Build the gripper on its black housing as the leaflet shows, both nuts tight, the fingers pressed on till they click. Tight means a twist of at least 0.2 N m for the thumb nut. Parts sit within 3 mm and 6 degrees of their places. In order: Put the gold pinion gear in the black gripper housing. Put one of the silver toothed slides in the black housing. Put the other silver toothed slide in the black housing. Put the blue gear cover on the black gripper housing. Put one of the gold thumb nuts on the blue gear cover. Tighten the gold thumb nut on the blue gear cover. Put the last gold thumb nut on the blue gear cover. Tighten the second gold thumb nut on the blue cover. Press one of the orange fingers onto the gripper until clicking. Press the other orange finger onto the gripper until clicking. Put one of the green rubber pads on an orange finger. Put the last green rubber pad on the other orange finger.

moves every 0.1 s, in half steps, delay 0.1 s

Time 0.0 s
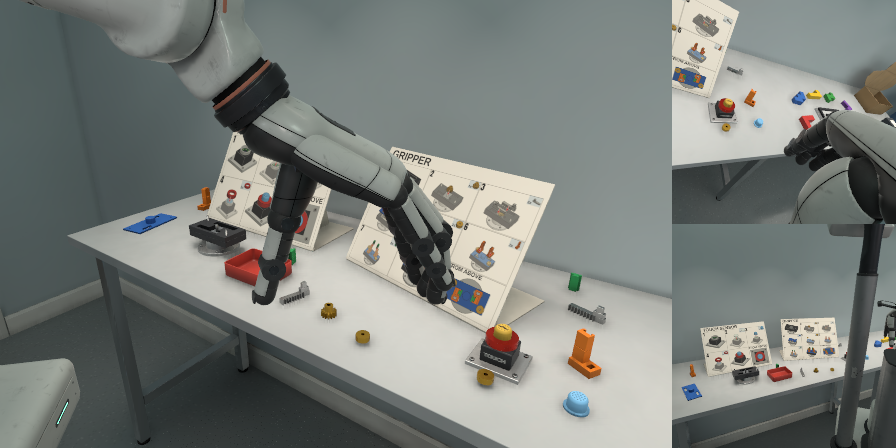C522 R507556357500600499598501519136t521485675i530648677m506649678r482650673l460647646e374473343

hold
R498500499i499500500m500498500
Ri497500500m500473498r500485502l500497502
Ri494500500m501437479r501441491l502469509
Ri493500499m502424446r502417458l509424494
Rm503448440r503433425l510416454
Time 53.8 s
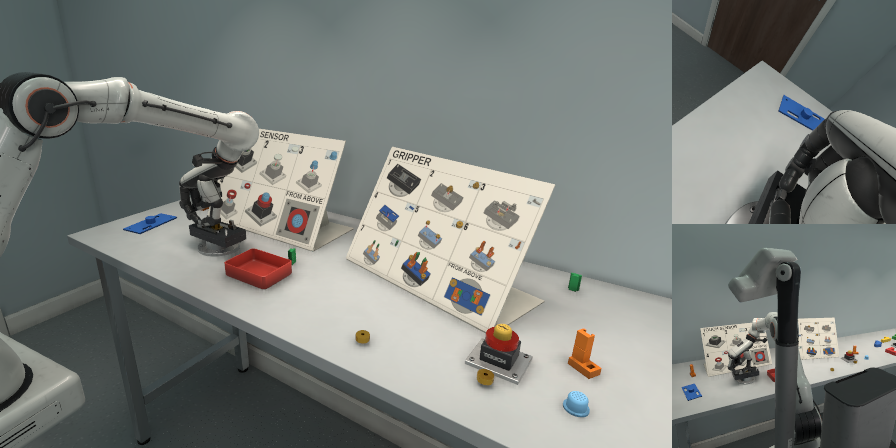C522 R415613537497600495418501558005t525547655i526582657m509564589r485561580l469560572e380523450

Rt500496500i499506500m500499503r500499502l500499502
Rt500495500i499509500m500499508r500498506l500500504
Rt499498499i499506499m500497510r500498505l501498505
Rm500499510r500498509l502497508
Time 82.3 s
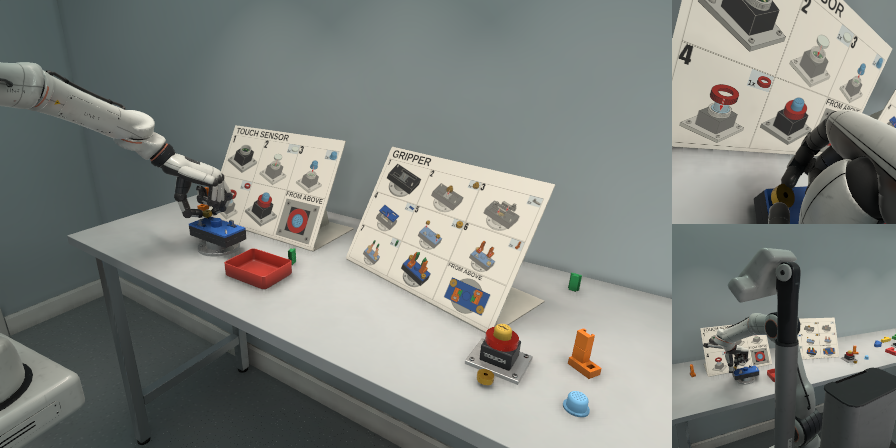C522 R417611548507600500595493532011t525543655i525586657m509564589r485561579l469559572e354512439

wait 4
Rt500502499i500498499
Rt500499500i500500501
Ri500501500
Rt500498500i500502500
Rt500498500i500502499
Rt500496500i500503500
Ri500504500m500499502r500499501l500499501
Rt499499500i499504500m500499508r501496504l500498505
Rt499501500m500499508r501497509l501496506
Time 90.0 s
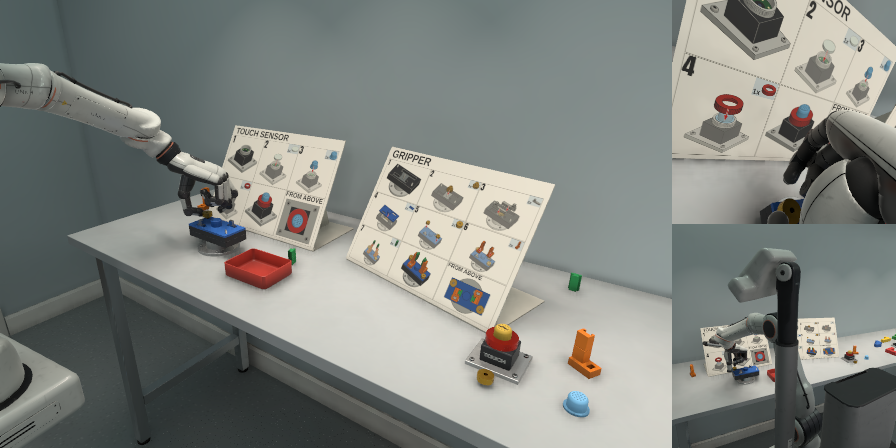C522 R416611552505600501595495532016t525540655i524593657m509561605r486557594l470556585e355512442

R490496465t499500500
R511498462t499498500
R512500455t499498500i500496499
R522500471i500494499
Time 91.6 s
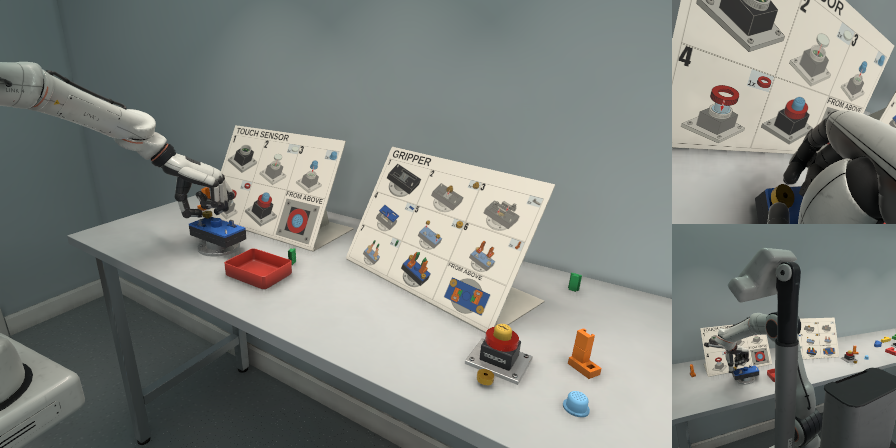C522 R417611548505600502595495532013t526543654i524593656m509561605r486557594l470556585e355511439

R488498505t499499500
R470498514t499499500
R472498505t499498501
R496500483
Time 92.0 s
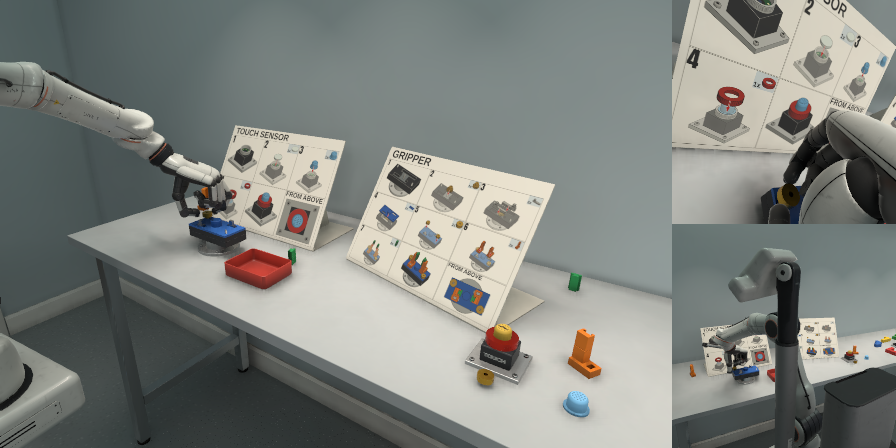C522 R413611550505600502595495532015t525542654i524595657m509561605r486557594l470556585e354512440

R511500465
R512500455i500495499
R521498468
R544498498i501494499
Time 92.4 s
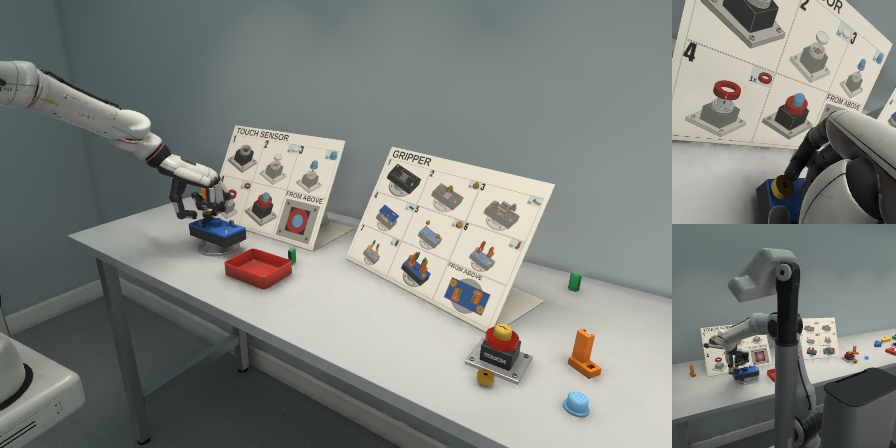C522 R415611544505600502595495532017t524540655i524595657m509561605r486557594l470556585e353510435

R540498521
R510500529i500501500
R490498534
R488498539t504504499
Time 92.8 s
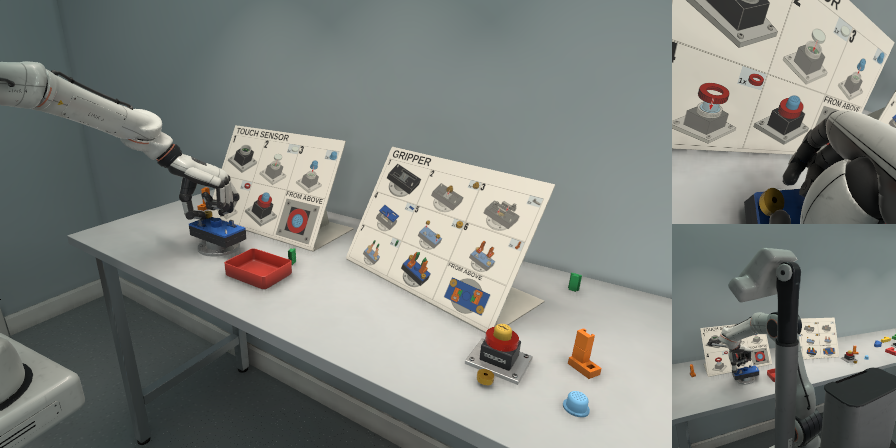C522 R420611548504600501595496532020t520536656i525592656m509561605r486557594l470556585e356512440

R478498526t505507498
R459498499t504508498
R462498476
R491496467t499500500
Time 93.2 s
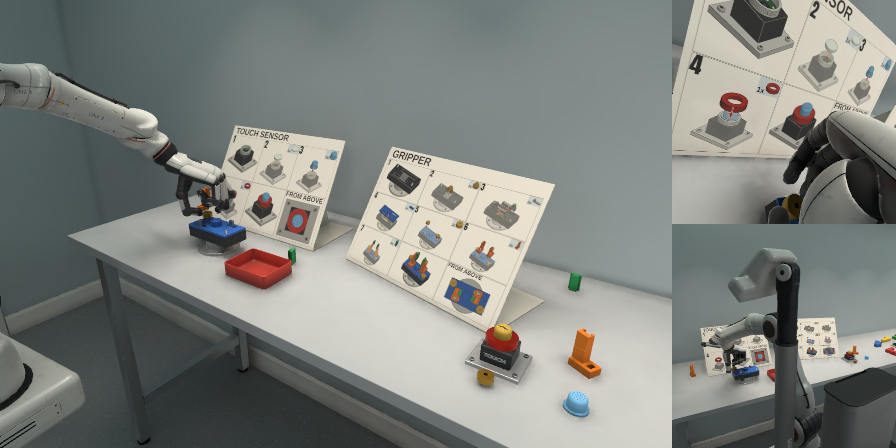C522 R413611551505600502595495532015t525542654i525593657m509561605r486557594l470556585e354512440

R509498461t499498501
R510502456i500496499
R522500471i500494498
R544498498i500494498
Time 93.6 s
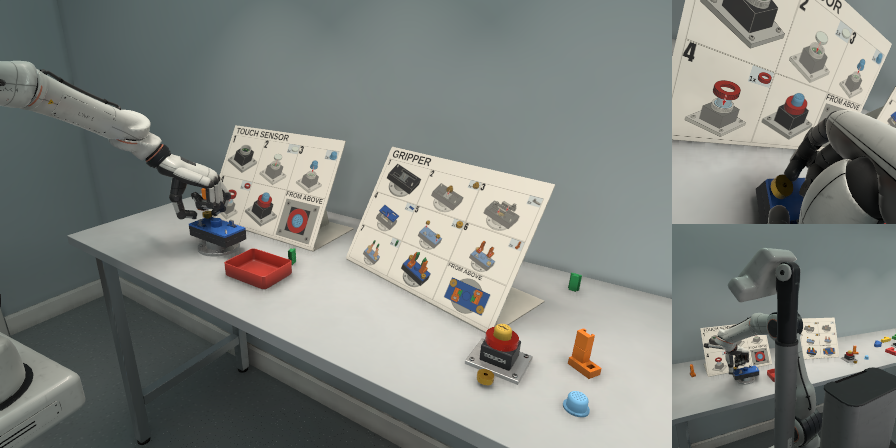C522 R415611544505600502595495532017t525540655i524595657m509561605r486557594l470556585e353510435

R539498519i500498499
R510500529i500500501
R489498535
R488498539t504504499i500501500
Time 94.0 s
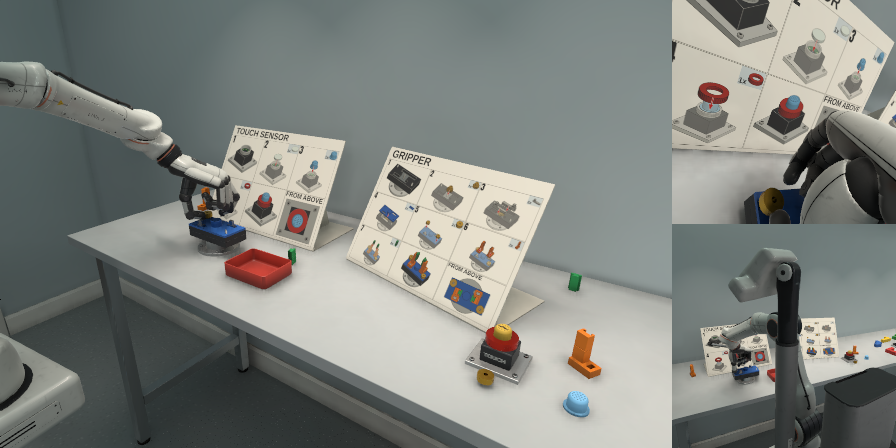C522 R420611548504600501595496532020t521536656i524593657m509561605r486557594l470556585e356512440

R478498526t505507498
R459498499t503508498
R461498478
R490498468t499500500
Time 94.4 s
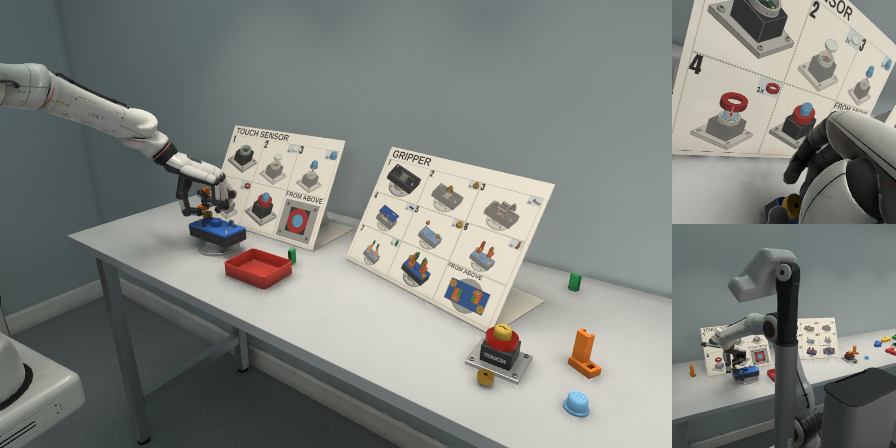C522 R413611551505600502595495532014t525542654i524593656m509561605r486557594l470556585e354512440

R511500462t499498500
R512500455i500496499
R521498468i500494499
R544498498i500494499
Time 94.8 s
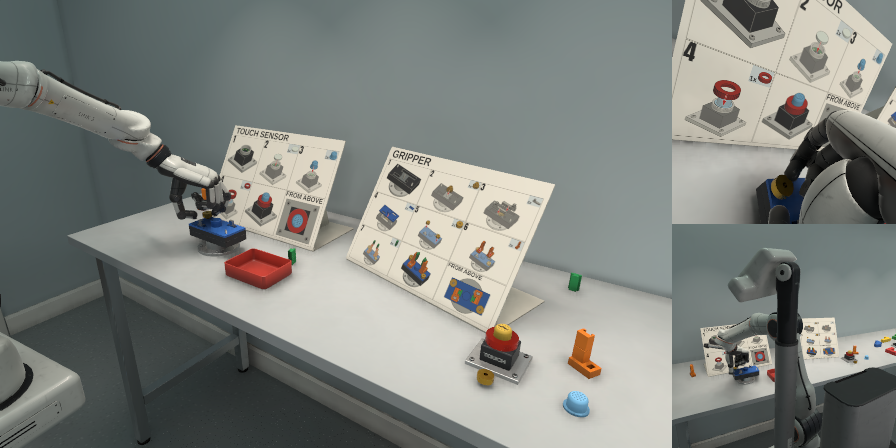C522 R415611544505600502595495532017t524540654i524595657m509561605r486557594l470556585e353510435

R539500519i500498499
R510500529i500501500
R489498535t501502500i500501500
R489498541t504504500
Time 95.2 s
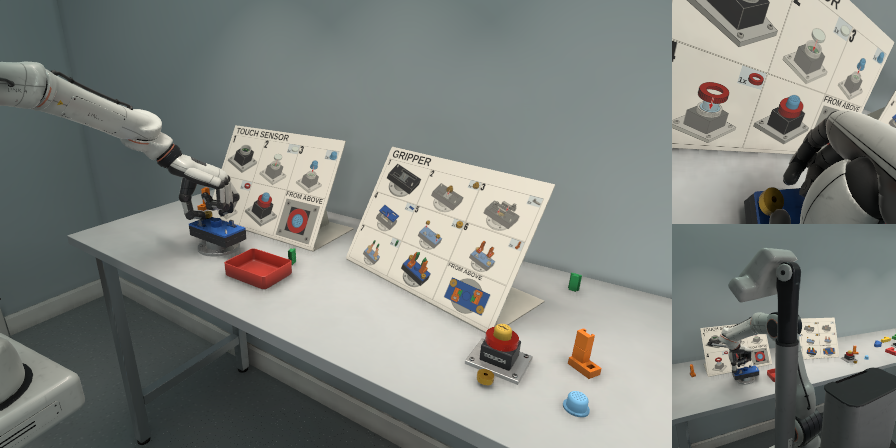C522 R420611547504600501595496532020t521536655i524593656m509561605r486557594l470556585e356512440

R478498529t505507499
R457498501t504508499
R461498475t501504499
R491498467t500499500
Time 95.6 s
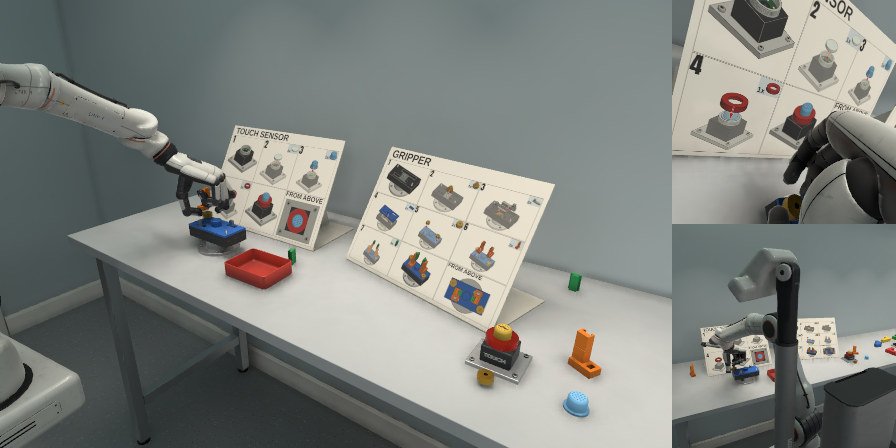C522 R413611551505600501595495532014t526542655i524593656m509561605r486557594l470556585e354512440

R511500462t499498500
R512500455i500496499
R521500468i500494499
R543500499i500494498
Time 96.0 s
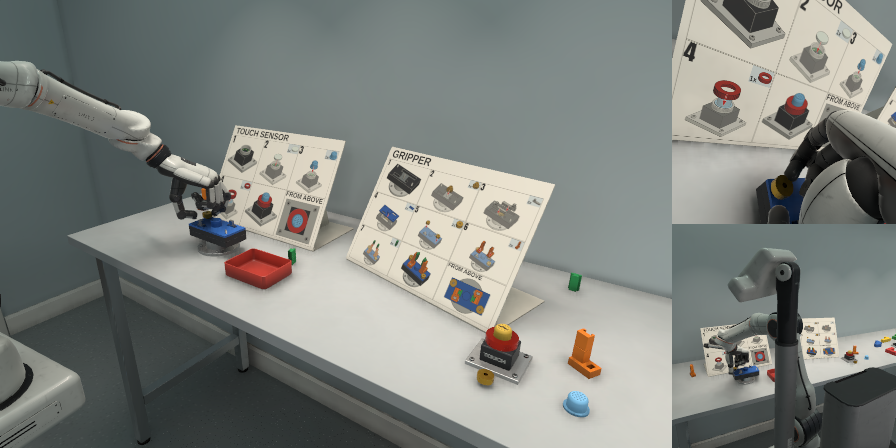C522 R415611544505600502595495532017t525540654i524595657m509561605r486557594l470556585e353510435

R539500519i500498499
R510498529i500501500
R490496534
R489498541t504504500
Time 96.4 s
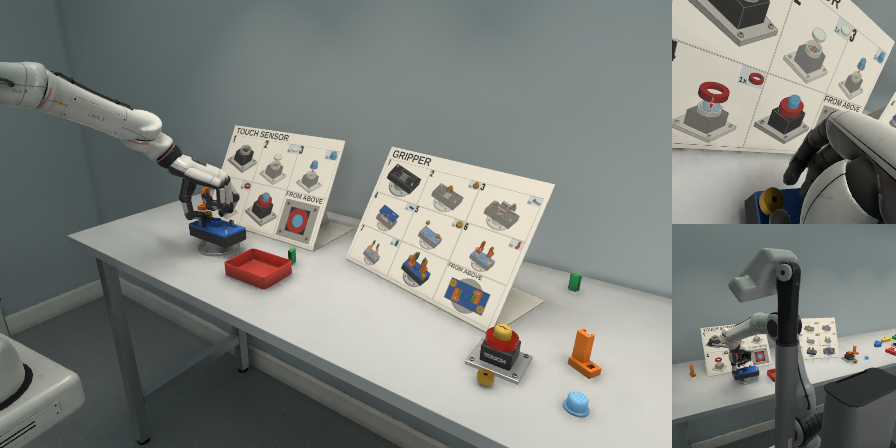C522 R420611548504600501595496532020t521536655i524593656m509561605r486557594l470556585e356512440

R478498526t505507499
R457498498t504508498
R461498478t501504499
R492498470t499500500
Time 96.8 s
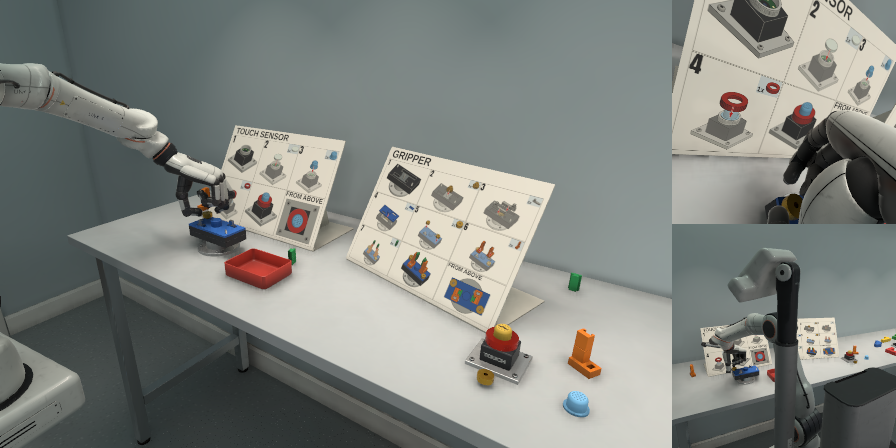C522 R413611551505600502595495532014t526542654i524593656m509561605r486557594l470556585e354512440

R511500462t499498501
R511500452t499498500i500496499
R521500468
R543498499i500494498
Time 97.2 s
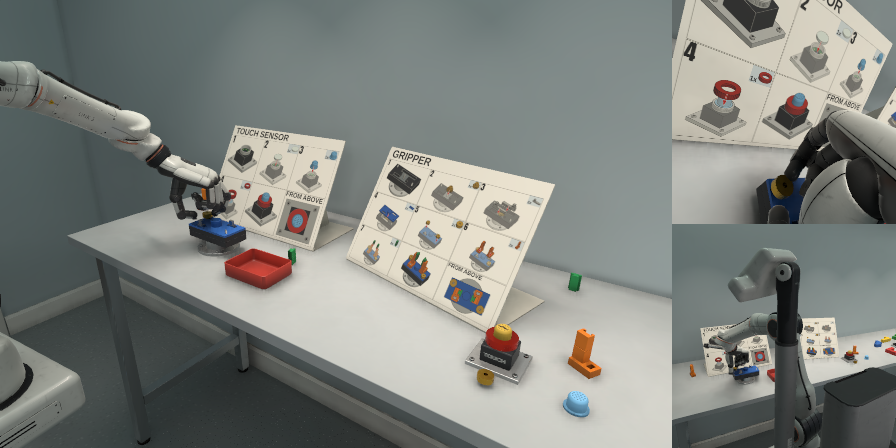C522 R415611544505600502595495532017t525540655i524595657m509561605r486557594l470556585e353510435

R540500521i500498499
R510498529i500501500
R490498534i500501500
R489498541t504504500
